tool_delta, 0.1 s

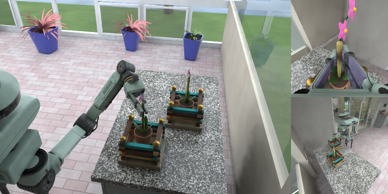R -9 704 861, 34 34 -88, -93 0 -36, 11. Base. Camera 967, 0 59 81, 100 0 0

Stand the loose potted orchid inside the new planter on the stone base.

R496501501500500500498 B500500500
